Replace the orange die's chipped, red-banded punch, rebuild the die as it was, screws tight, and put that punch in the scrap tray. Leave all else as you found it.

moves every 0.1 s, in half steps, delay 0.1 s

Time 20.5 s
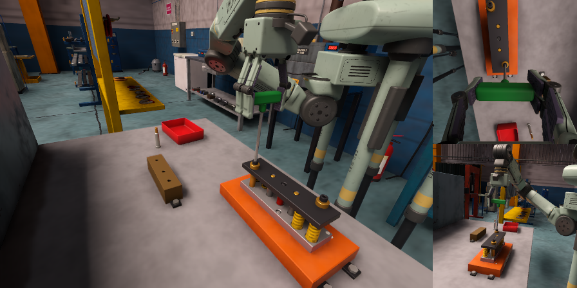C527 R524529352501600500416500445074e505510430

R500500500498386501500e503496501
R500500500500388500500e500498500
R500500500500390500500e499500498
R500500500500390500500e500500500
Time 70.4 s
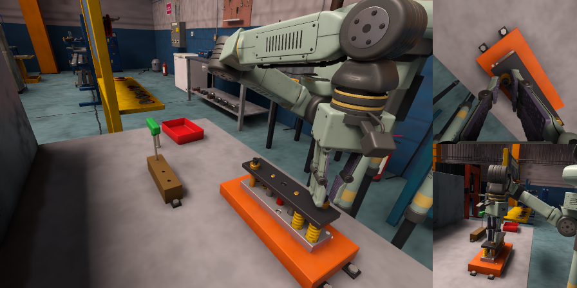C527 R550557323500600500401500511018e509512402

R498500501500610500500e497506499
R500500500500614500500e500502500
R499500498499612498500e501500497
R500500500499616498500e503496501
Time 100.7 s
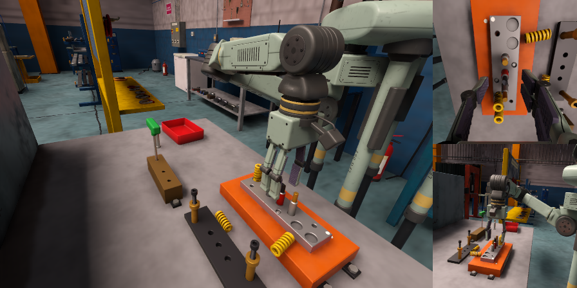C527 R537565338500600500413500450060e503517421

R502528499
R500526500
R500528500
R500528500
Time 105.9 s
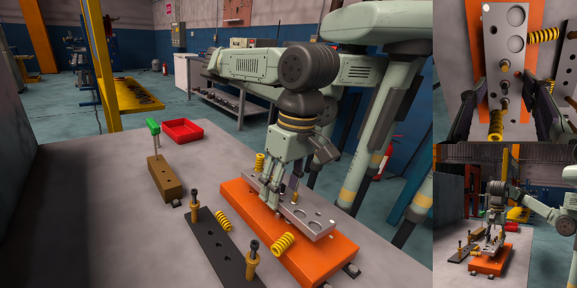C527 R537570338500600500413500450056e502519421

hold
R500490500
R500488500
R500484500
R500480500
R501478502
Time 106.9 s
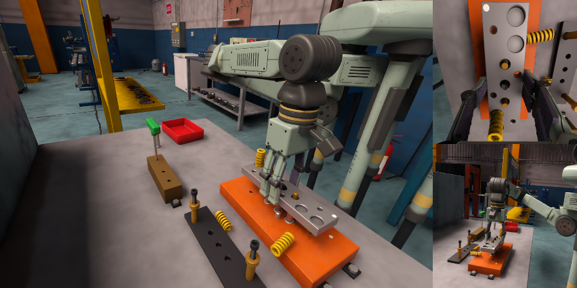C527 R536567338500600500413500450056e503518421

R501478502
R503476501
R502476499
R502476499
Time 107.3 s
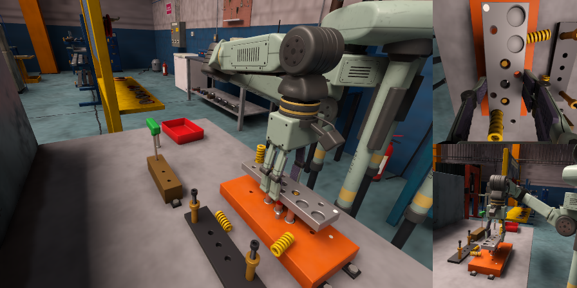C527 R536564338500600500413500450056e503516421

R500478500
R501476502
R501476502
R501476502
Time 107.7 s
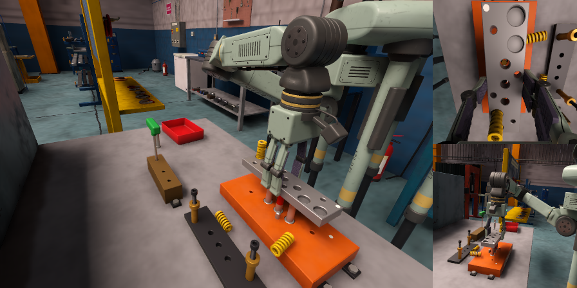C527 R536561338500600500413500450056e504515421

R499478503500498500500
R497480505500492500500
R495484510500486500500
R490486516500480500500
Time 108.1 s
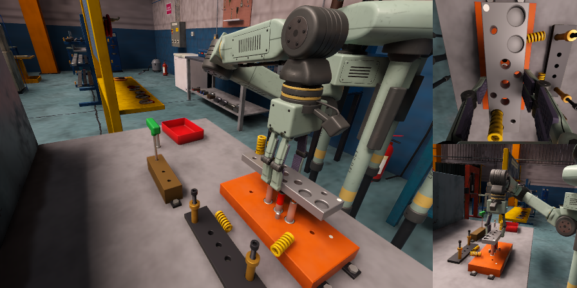C527 R536558338500600500415500448056e504514421

R487488523500474500500
R482490529500468500500
R478492535501462502500
R474490542503462501500
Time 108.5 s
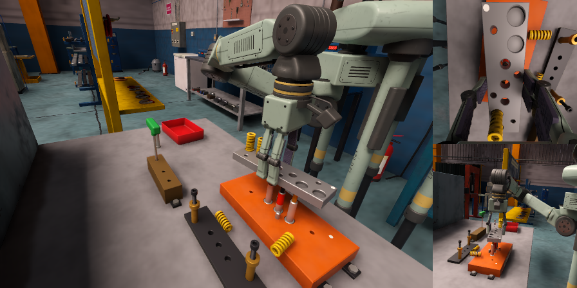C527 R533558343500600499426500432056e502518426

R471490545502464499500e497514547
R467490553500462500500e504502562
R464490556500462500500e511490572
R461490561501462502500e514490575
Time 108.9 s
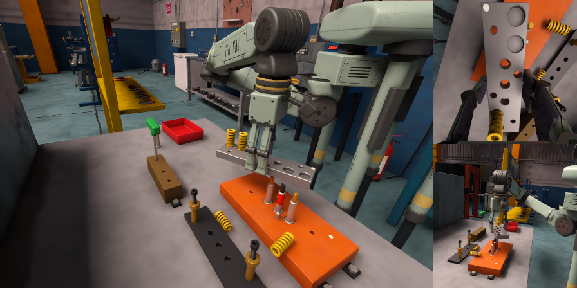C527 R527558352500600500449500414056e501522436

R461490561501462502500e512504570
R461490561500462500500e519498570
R461490561502462499500e521498569
R461488561503462501500e526490565
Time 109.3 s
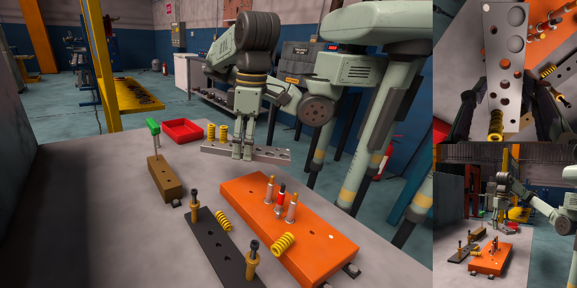C527 R518558365500600500477500403056e504522451

R461490559501462502500e527494563
R461492559500462500500e531492563
R461494561500462500500e530498560
R461496561501462502500e533494556
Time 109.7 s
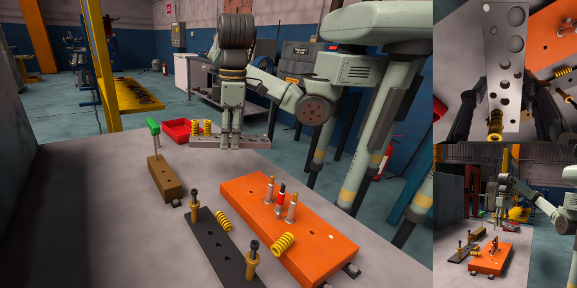C527 R509558378501600500507500400056e510522465

R461500561501460502500e533500555
R462502559501462502500e535494548
R463504554500462500500e531500543
R468504549502462499500e524504536
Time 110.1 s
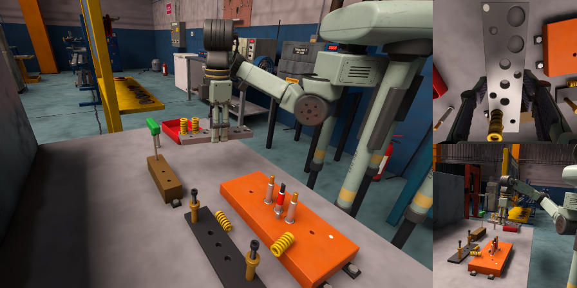C527 R501560391500600500536500407056e517523477

R473504545503460501500e525498532
R476502537501462502500e521500527
R481502532500466500500e513512521
R485504524500470500500e505520515
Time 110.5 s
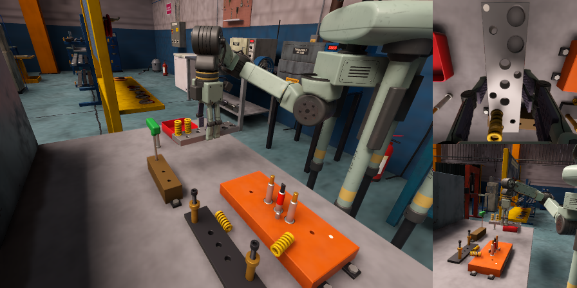C527 R494563401500600500561500421056e521524484

R487502519500476500500e504516513
R493498511501484502500
R496494508501490502500
hold
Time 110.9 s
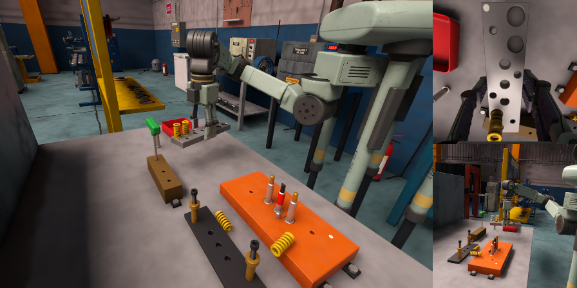C527 R491565405500600500575500434056e522528486

hold
hold
hold
R502492499
R502496499
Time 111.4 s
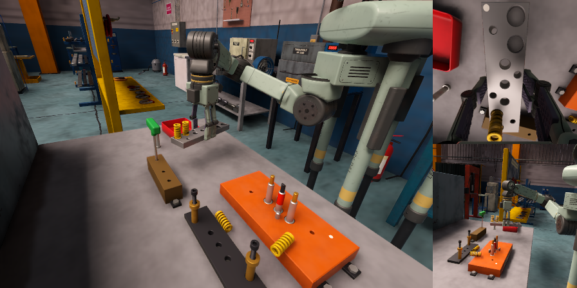C527 R491566405500600500576500435056e522529487

R503500501
R501506502
R500510500
R500512500
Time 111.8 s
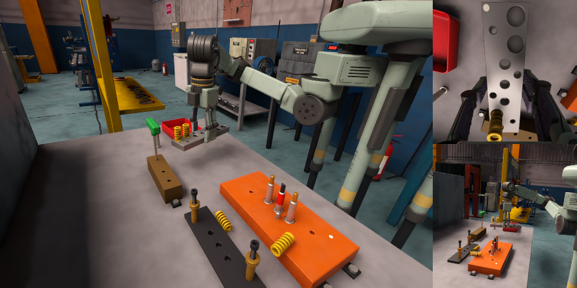C527 R491568406500600500576500435056e522530487

R502514499
R503516501
R502516499
R500516500
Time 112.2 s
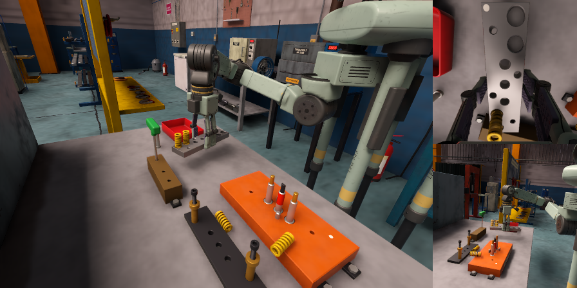C527 R491574405500600500576500435056e522533488

R502516499
R503516501
R503516501
R500514500
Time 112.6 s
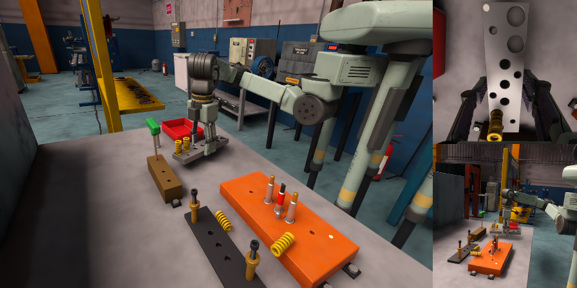C527 R491580406500600500576500435056e522536489

R500510500
R502508499
R502506499
R500502500
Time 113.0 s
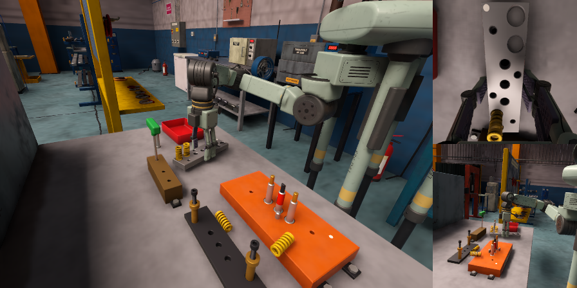C527 R491584405500600500576500435056e522538489

R500498500
R502496499
R502494499
hold
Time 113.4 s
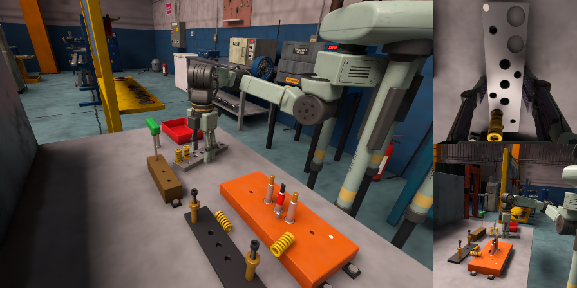C527 R491586405500600500576500435056e522539489

hold
R501502502500500500512
hold
hold
hold
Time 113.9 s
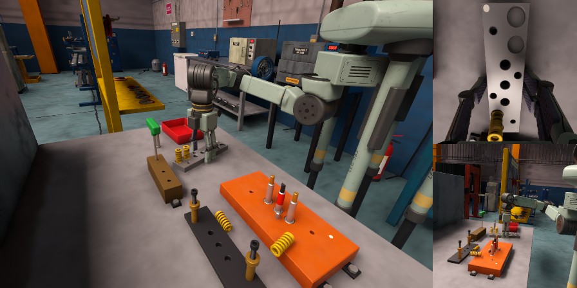C527 R491586406500600500576500435065e522539489

R502500499
hold
R500492500
R500480500
R501460497500502500500
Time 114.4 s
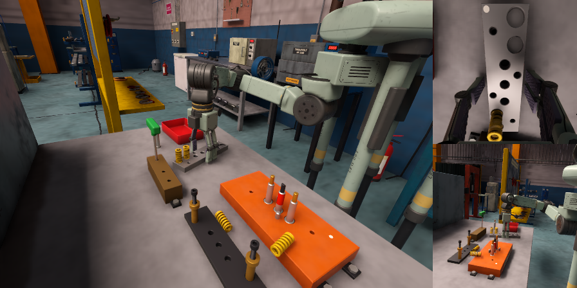C527 R491585406500600500576500435068e522539489

R502440493502506499500
R509430476501518497500
R518428452503536497500
R528434430507556496500
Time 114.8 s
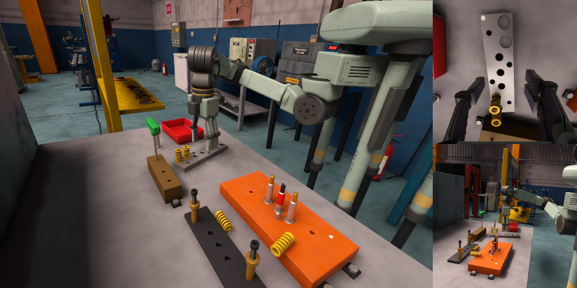C527 R493572402501600501569500428068e521532486

R535446413511578494500e475408418
R538456405513594494500e482404407
R538466405513600496500e483422403
R538474403516600497500e471460400
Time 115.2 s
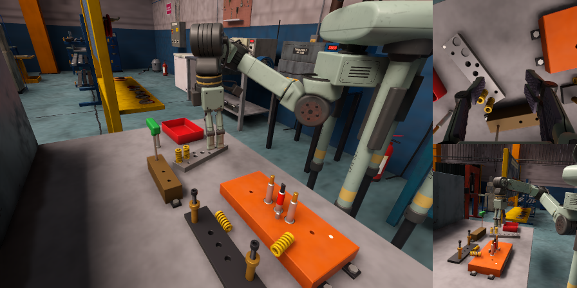C527 R500561383507599507517506402068e516514469

R540482403516602499500e464488396
R539486401519602500500e463504392
R540488398524604503500e466512385
R543492395527606504500e475510380
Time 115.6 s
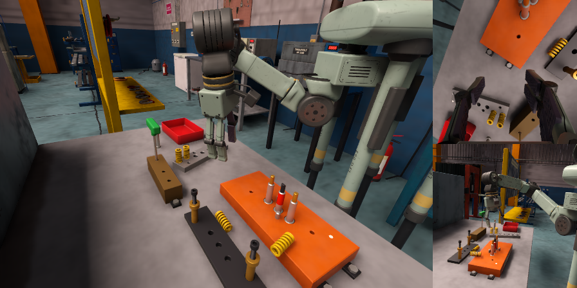C527 R509557362515598513446519418068e509508447

R543498395528606508500e491502383
R543502395530608509500e504496383
R543506393531606511500e508508382
R540512398532602513500e515508386
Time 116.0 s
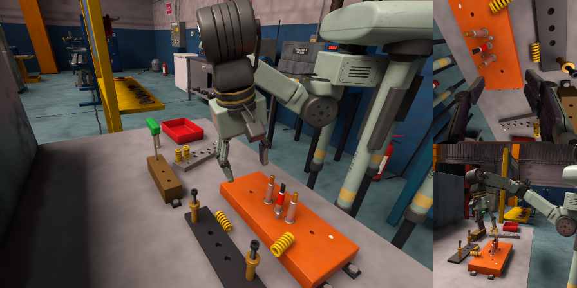C527 R518556340523595521404526486068e507509420

R540520398534600514500
R538528403534592514500
R535538413530578513500
R525544435523560511500
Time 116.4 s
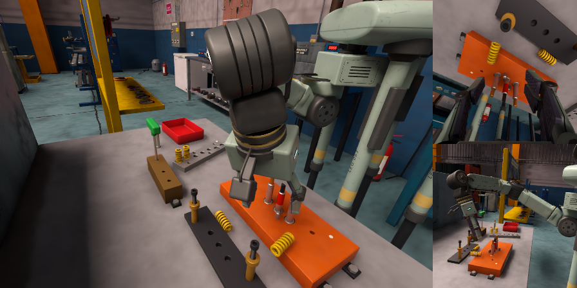C527 R527561319530592527417511555068e512510395

R515540463515540508500
R504530486508522504500
hold
hold
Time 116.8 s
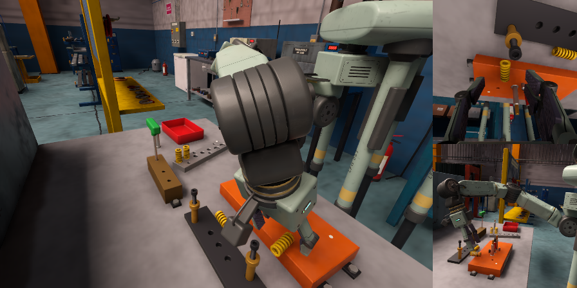C527 R530568311532590528434500575068e516514384

R500500500
hold
hold
R500510500497500505461
R501522502494500508500
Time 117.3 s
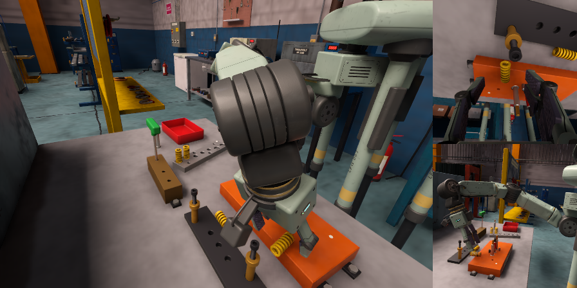C527 R530569311532591528434500575068e516514385

R501530502494500506500
R500532500
R497528499
R500524500
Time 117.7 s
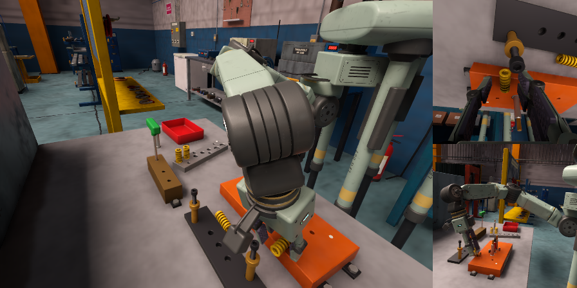C527 R530575311528593525434500575040e514514387

hold
R500504500
hold
hold
R500500500500500500482
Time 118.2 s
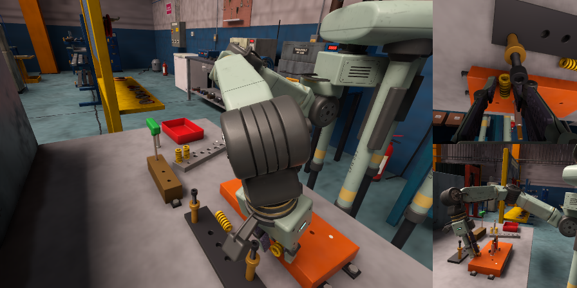C527 R530577312528593525434500575029e514516387

hold
hold
hold
hold
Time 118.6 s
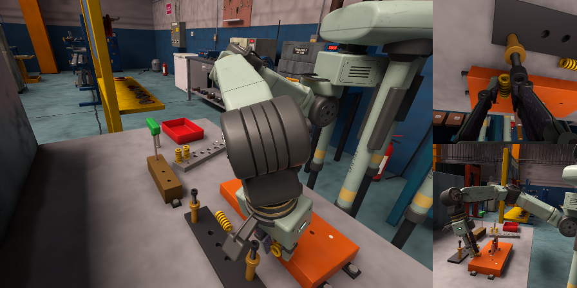C527 R530577312528593525434500575019e514516387

hold
R500496500
R500488500
R500478500
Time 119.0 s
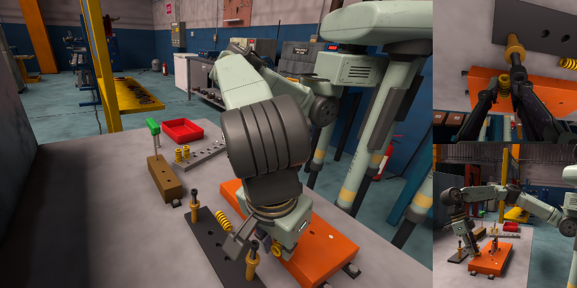C527 R530577312528593525434500575019e514516387

R500468500
R500458500496500501500e500492506
R500452500493498504500e497492511
R499448503489498506500e496486520
